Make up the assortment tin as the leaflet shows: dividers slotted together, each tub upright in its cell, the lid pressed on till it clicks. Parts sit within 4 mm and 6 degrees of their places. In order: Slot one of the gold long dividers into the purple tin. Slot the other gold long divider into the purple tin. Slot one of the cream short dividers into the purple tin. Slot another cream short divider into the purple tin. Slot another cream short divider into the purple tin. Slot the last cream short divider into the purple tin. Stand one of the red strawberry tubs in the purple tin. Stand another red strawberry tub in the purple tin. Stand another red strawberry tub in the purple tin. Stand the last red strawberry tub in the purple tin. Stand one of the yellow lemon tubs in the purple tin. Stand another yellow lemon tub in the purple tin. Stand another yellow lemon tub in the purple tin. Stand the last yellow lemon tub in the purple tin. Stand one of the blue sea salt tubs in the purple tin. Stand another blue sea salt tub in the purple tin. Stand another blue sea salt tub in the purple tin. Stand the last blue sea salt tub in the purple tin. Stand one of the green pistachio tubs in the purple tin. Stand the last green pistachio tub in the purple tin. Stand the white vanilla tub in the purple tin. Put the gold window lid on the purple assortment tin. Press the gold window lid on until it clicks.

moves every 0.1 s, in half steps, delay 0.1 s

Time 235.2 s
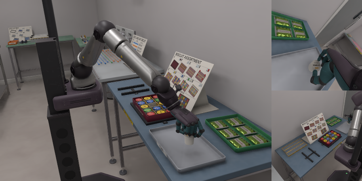C520 R547629479501600500583499444021t517521607i517571608m507544565r490541559l479540553e465524537

R456486647502494499500
R454494652t499504498r499501499
R452498653502494499500
R453498655
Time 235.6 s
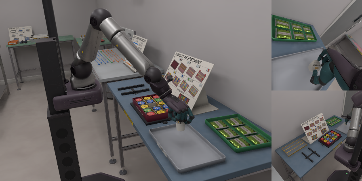C520 R541627502501600501584499446021t517521607i517571608m506544564r490542558l478541552e461513550

R452498653502494499500
R455498654
R454498652502494499500
R452500653
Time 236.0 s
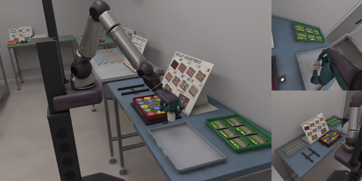C520 R533627526502600501586499448021t517522606i517572608m506544564r490542557l478541552e459505565

R452500653502494499500
R453500655
R453498651502494499500
R454498648
